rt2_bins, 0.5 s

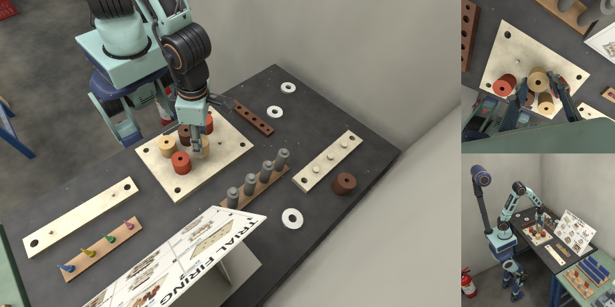R 423 -37 94, 0 0 -100, 67 -74 0, 49. Base. Camera 751 -252 628, -38 39 -84, 69 73 3

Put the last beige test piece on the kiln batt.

0 129 128 124 128 128 128 182 128 128 128
